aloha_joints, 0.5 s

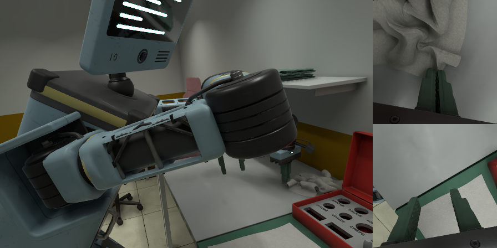R joints 138 21 -94 116 98 -82 6, 417 -24 174, 13 6 -99, 99 -3 13, 43. L joints 120 18 -102 60 95 -79 -20, 647 151 28, 1 1 -100, -88 -47 -1, 2. Torso joints 355. Base. Camera 295 -644 466, 0 97 -24, 99 -3 -10
[2.086, 0.314, -1.778, 1.042, 1.650, -1.373, -0.355, 0.02, 2.407, 0.372, -1.645, 2.025, 1.707, -1.429, 0.098, 0.39, 0.355, 0.000, 0.000, 0.000]

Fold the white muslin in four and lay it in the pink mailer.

[2.092, 0.325, -1.782, 1.084, 1.648, -1.369, -0.377, 0.00, 2.407, 0.372, -1.645, 2.025, 1.706, -1.428, 0.098, 0.39, 0.355, 0.000, 0.000, 0.001]
